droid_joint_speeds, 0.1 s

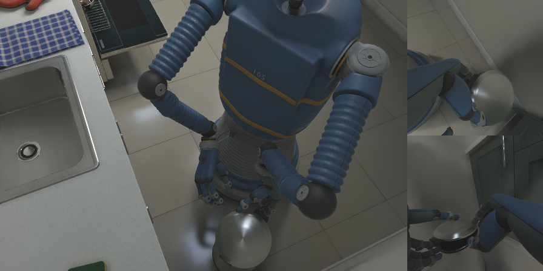R joints 73 -2 20 101 -34 79 13, 431 119 456, 10 75 -66, 95 11 28, 50, tips 26 37 198, 37 113 200, 7 113 199, -22 114 194. L joints 78 19 31 124 32 77 107, 401 262 443, 77 -6 -63, 50 -55 67, 130, tips 26 3 198, 37 -153 199, 7 -153 200, -22 -154 194. Torso joints 107. Camera 899 373 1863, -39 -33 -86, -67 75 2

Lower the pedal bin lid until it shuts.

[0.00, 0.00, 0.00, 0.00, 0.00, 0.00, 0.00, 0.67, 0.000, 0.000, 0.000, 0.000, 0.000, 0.000, 0.000, 0.000, 0.000, 0.000, 0.000, 0.000, -0.24, -0.06, -0.03, -0.26, -0.12, -0.06, 0.03, 0.15, 0.000, 0.000, 0.000, 0.000, 0.000, 0.000, 0.000, 0.000, 0.000, 0.000, 0.000, 0.000, 0.000]
